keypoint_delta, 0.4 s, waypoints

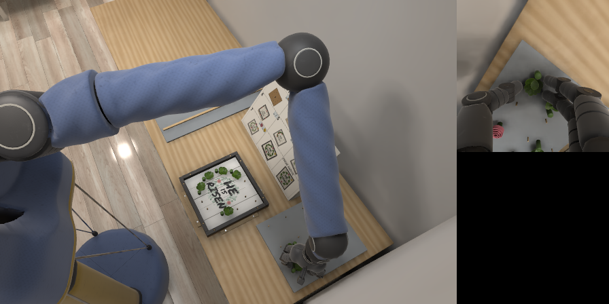R 223 1150 215, -3 100 2, -87 -4 49, 37, tips 0 -31 177, 15 29 178, -15 29 178. Base. Camera 1187, -1 87 50, 100 2 0

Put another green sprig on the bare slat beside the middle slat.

R500505500504500498497500502t500500500i500500500m500500500 B500500500
